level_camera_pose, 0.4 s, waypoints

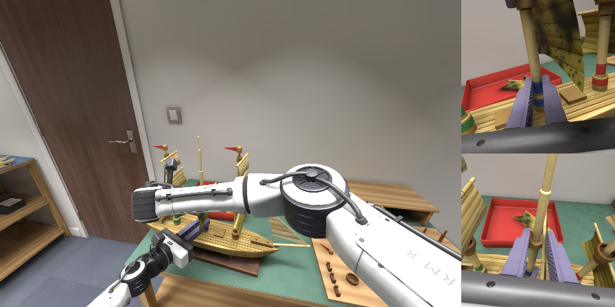R -94 364 492, 27 51 82, 95 0 -31, 26. L -98 491 492, 56 9 83, 83 0 -56, 15. Base. Camera 623, 0 40 92, 100 0 0
R476591373527551582595500469026 L476623373556509583583500444015 B500500500

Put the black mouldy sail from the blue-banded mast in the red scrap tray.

R476578373527551582595500469000 L476623373556509583583500444000
